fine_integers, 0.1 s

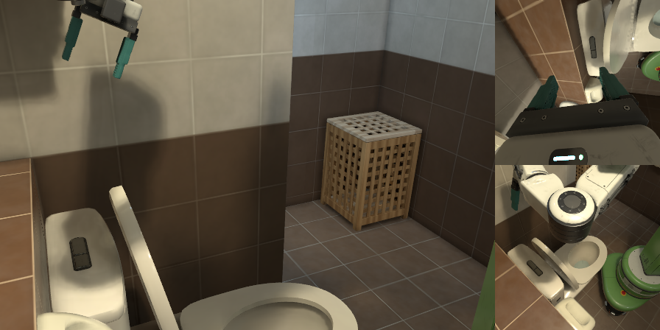R 708 79 1117, 24 35 -91, -68 -61 -42, 79. Camera 164 741 1274, 32 -86 -40, -93 -35 1
70769,7852,111715,-24862,10757,-1229,7900

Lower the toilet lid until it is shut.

70788,7863,109279,-24863,10752,-1233,7900
